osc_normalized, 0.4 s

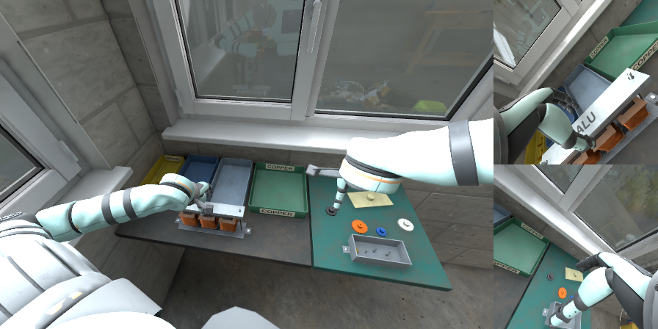R 463 5 303, 0 0 -100, 100 0 0, 81, tips 13 -10 103, 18 89 104, 3 90 105. L 356 360 145, 0 0 -100, -94 -33 0, 55, tips 12 -6 105, 17 -73 105, 4 -73 105. Base. Camera 99 43 682, 62 37 -69, 49 -87 -3

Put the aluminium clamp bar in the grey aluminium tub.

[0.000, 0.000, 0.000, 0.000, 0.000, 0.000, -1.00, 0.000, 0.000, 0.000, 0.000, 0.000, 0.000, 0.000, 0.000, 0.000, 0.004, -0.004, -0.113, 0.000, 0.000, 0.000, -0.36, 0.000, 0.000, 0.000, 0.000, 0.000, 0.000, 0.000, 0.000, 0.000, 0.000, 0.000, 0.000]
